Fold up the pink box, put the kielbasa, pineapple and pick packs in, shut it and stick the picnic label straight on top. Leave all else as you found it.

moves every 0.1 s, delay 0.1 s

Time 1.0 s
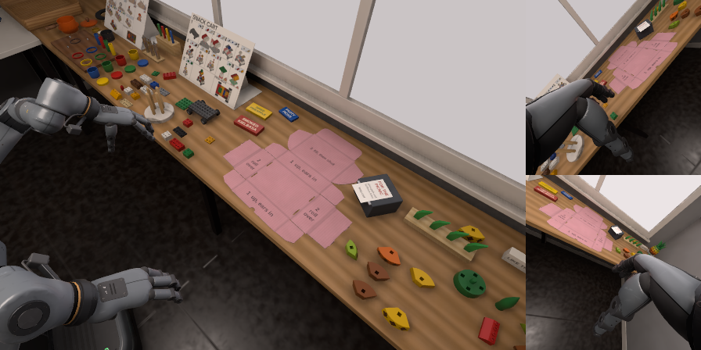C551 R440652294500600500587501549096t517487622i529606624m506607625r482607621e381659221 L401659408500600500413500452096t517513622i529394623m506393625r482393621e307655433

hold
R500499500 L500499500
R500496500e500496500 L500496500e500496500
R500493500e500492500 L500492500e500492500
R499489500e499488499 L499489500e500489500
R499485500e500485500 L499486500e500486500
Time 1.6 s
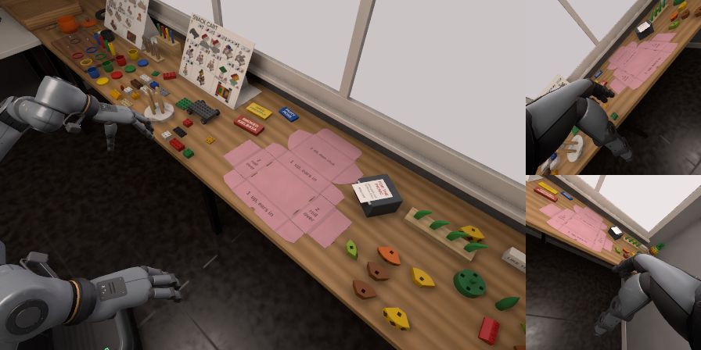C551 R440650294499600500587501549096t517487622i529606624m506607625r482607621e381658221 L401657408500600500412500452096t517513622i529394623m506393625r482393621e307654433

R500482500e500482500 L500482500e500482500
R500479500e501480501 L500479500e500479500
R500476500e502479502 L500477500e501478499
R500475500e503480503 L500475500e501478499
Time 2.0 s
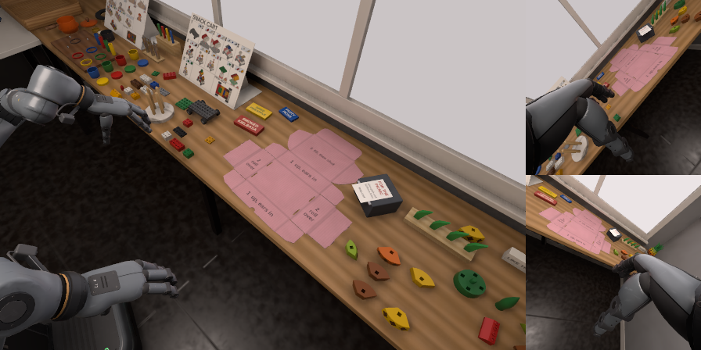C551 R440644294499600500587501548096t517487622i529606624m506607625r482607621e382650221 L401651409500600500413500452096t517513622i529394623m506393625r482393621e307646433

R500477500e502480502 L500476500e501479499
R500480500e500480500 L500480500e500481500
R500481500e499481499 L500482500e500481501
R499479500e500479500 L500480500e500479500
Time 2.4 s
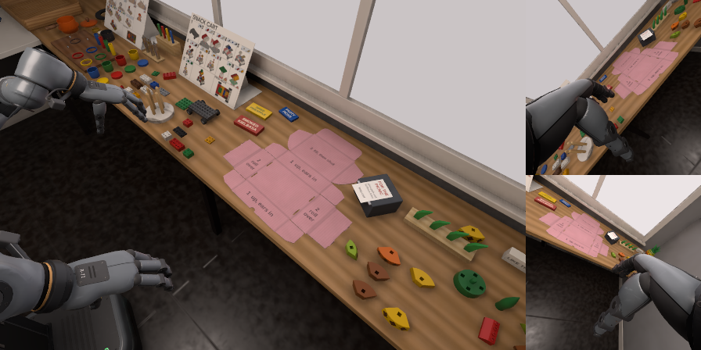C551 R440632294499600500587501549096t517487622i529606624m506607625r482607621e382641222 L401639408500600500412500452096t517513622i529394623m506393625r482393621e308637433

R499478500e500479500 L500478500e500479500
R500479500e500479500 L499478500e500479500
R500480500e500479499 L499480500e499479500
R500479500e500479500 L500480500e499479500
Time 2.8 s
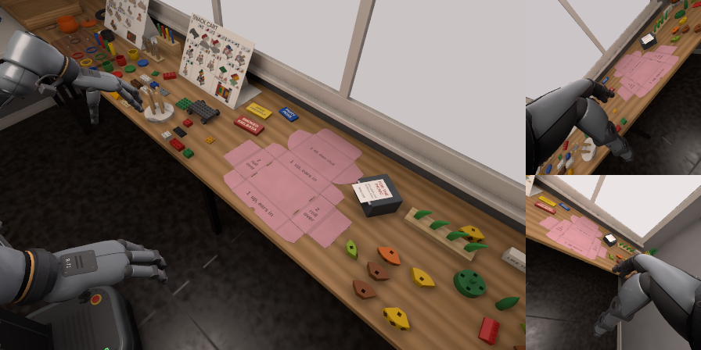C551 R440623294499600500587501549096t517487622i529606624m506607625r482607621e383632222 L401630408500600500412500452096t517513622i529394623m506393625r482393621e308628433

R500479500e500480500 L500480500e500480500
R500480500e499480499 L500480500e500480500
R500480500e500480500 L500480500e500480500
R500480500e500480500 L500479500e500480500
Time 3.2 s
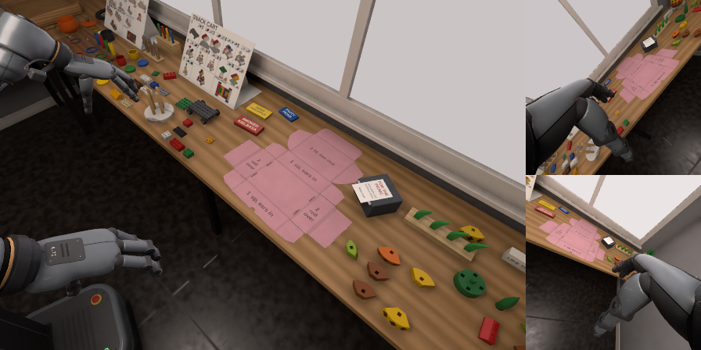C551 R440614294500600500587501549096t517487622i529606624m506607625r482607621e382623222 L401621408500600500412500452096t517513622i529394623m506393625r482393621e307618433

R500480500e500480500 L500479500e500480500
R500480500e500480500 L500481500e500481500
R499480500e500481500 L499481500e500481500
R499481500e500481500 L500481500e500481500
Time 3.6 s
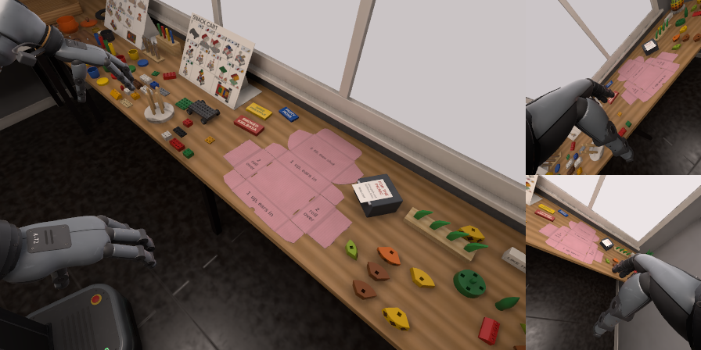C551 R440605294499600500587501549096t517487622i529606624m506607625r482607621e383614222 L401613408500600500413500452096t517513622i529394623m506393625r482393621e308610433

R500482500e500481500 L500481500e500481500
R500481500e500480500 L500481500e500481500
R500481500e499481499 L500481500e500481500
R500481500e500481499 L499481500e500481500
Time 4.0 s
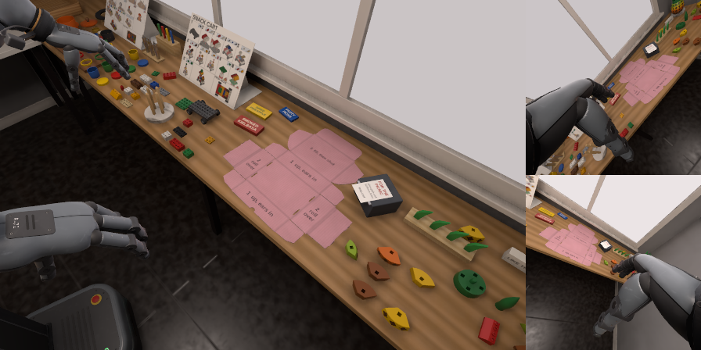C551 R440598294499600500587501549096t517487622i529606624m506607625r482607621e382606222 L401605408500600500412500452096t517513622i529394623m506393625r482393621e308601433

R500479500e501480500 L499479500e500479500
R499478500e500478500 L500478500e500478500
R500479500e499478499 L500479500e500479500
R500478500e500478500 L500479500e500479500
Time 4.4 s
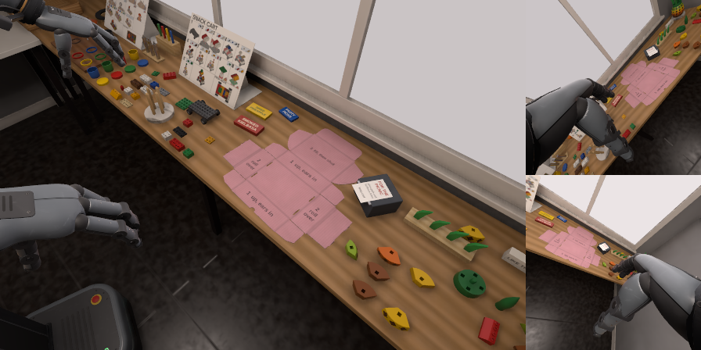C551 R440589294500600500587501549096t517487622i529606624m506607625r482607621e383597222 L401596408500600500413500452096t517513622i529394623m506393625r482393621e307592433

R500478500e500479500 L500479500e500479500
R500479500e500479500 L500479500e500479500
R500479500e500479500 L500479500e500479500
R499479500e500479500 L500478500e500479500
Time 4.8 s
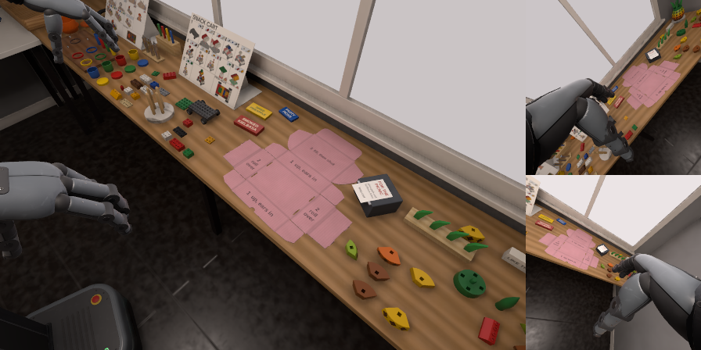C551 R440579294499600500587501549096t517487622i529606624m506607625r482607621e382587222 L401587408500600500413500452096t517513622i529394623m506393625r482393621e308583433

R499479500e499479499 L499478500e500478500
R500480500e499479499 L499480500e499479500
R500482500e498480499 L500483500e499481501
R500486500e497481497 L500486500e499483501
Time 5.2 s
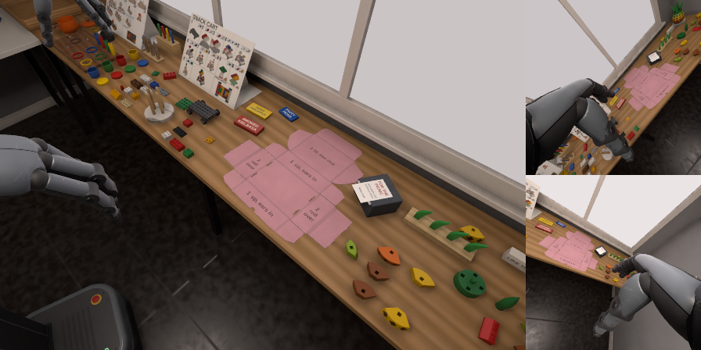C551 R440570294500600500587501549096t517487622i529606624m506607625r482607621e382578222 L401578408500600500413500452096t517513622i529394623m506393625r482393621e307574433

R500490500e497485497 L500489500e499487501
R500493500e499492499 L500493500e499493501
hold
hold
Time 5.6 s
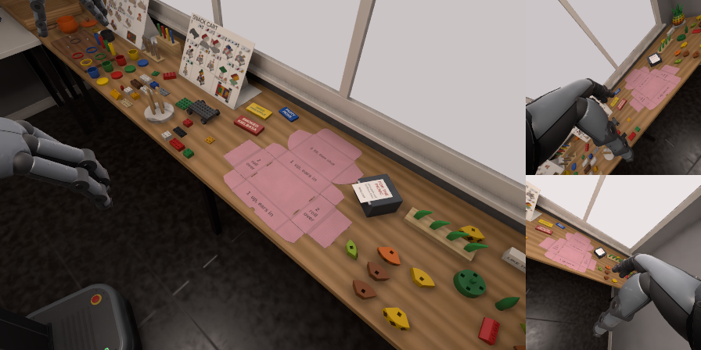C551 R440564294500600500587501549096t517487622i529606624m506607625r482607621e381572221 L401572408500600500413500452096t517513622i529394623m506393625r482393621e307568433

hold
hold
hold
B501500498
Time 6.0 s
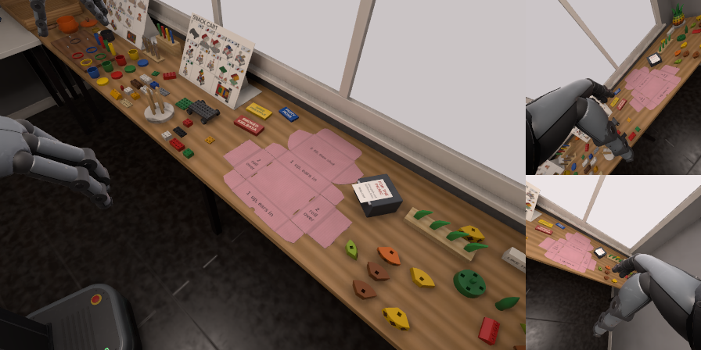C551 R440564294500600500587501549096t517487622i529606624m506607625r482607621e381572221 L401572409500600500413500452096t517513622i529394623m506393625r482393621e307568433

B506500491
B514500478
L503500500 B523499464
R505502499 B531499452
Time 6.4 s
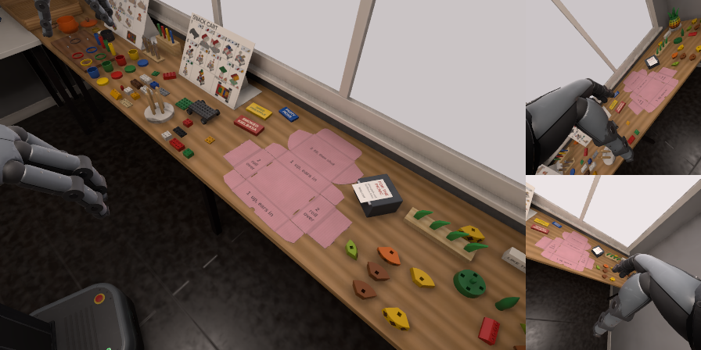C551 R441564291500600500589500546096t517487622i529606624m506607625r482607621e382572220 L404571407501600500411501454096t517513622i529394623m506393625r482393621e313568434

L507502498 B537498444
B542498437
R501500498 B546497431
B549497426
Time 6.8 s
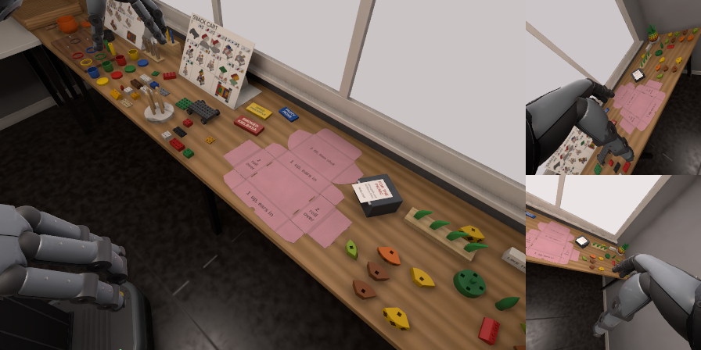C551 R452564269499600500596501528096t517487622i529606623m506607625r482607621e379572212 L439572389500600500404500472096t517513622i529394623m506393625r482393621e347568434

B549496424
B550496425
B548496429
L500499498 B545497435
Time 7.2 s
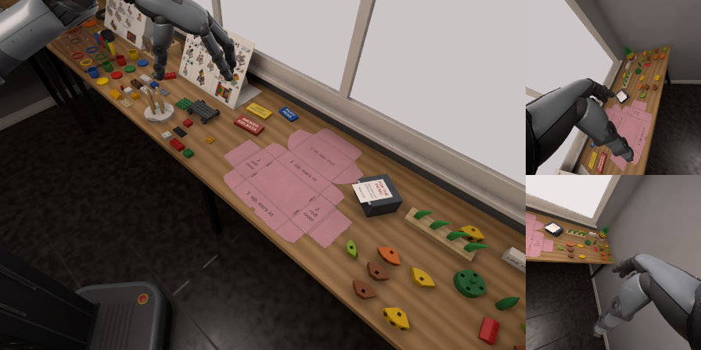C551 R458564243499600500600501508096t517487622i529606623m506607625r482607621e374572201 L470572364500600500400500492096t517513622i529394623m506393625r482393621e395568425

B540497442
B535498450
L496498502 B528498460
R497498502 B520499472
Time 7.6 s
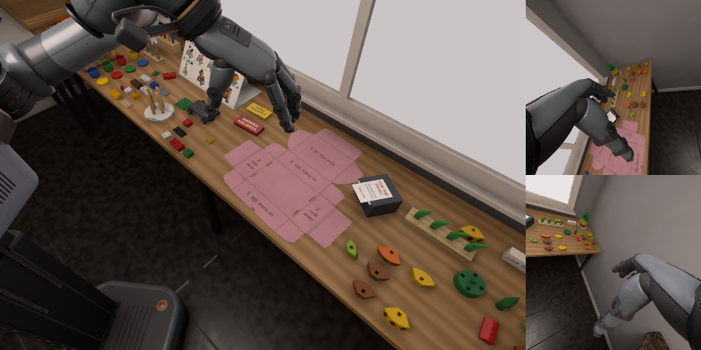C551 R460564219499600500599501489096t517487622i529606623m506607625r482607621e369572194 L494572335500600500401500511096t517513622i529394623m506393625r482393621e431568410

B511499483
R498499503 L497499504 B505499496
B507499508
R498498503 L497498503 B516500521
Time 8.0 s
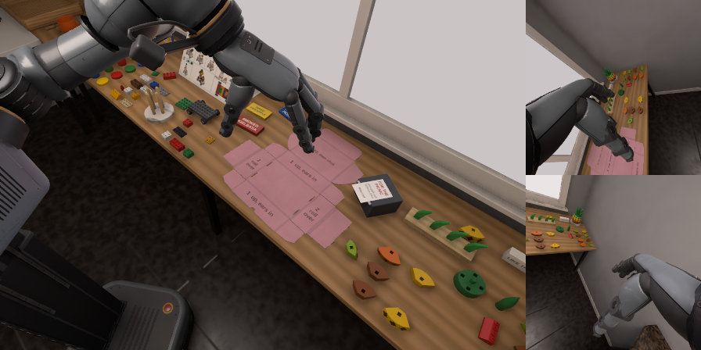C551 R460564212499600500599501484096t517487622i529606623m506607625r482607621e368572192 L500572327500600500401500516096t517513622i529394623m506393625r482393621e442568404

B527500537
R510503501 L508504501 B537501551
B545502563
B552503572
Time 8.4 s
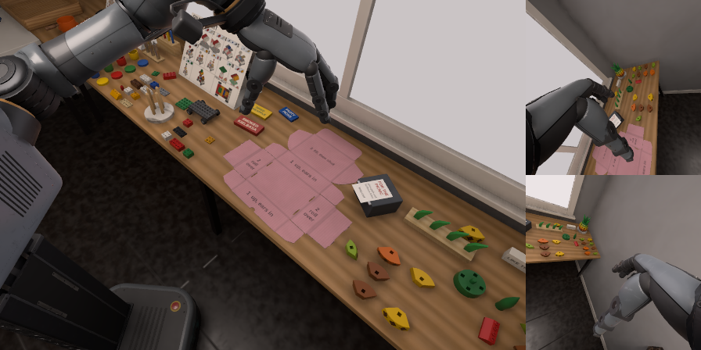C551 R477564221500600500600500492096t517487622i529606623m506607625r482607621e390572193 L507571338501600500400501508096t517513622i529394623m506393625r482393621e445568411

B555504576
R498498504 L497499504 B557504579
B557505579
B555505575
